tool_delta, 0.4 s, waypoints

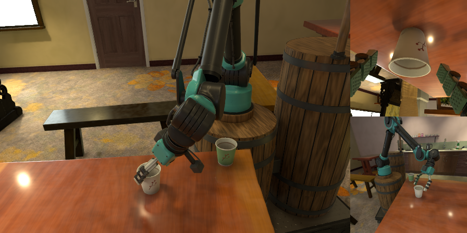R -88 486 587, -44 82 35, -67 -4 -74, 98. Camera 560, -3 47 88, 100 5 0

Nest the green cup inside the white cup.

R488465458499531517500
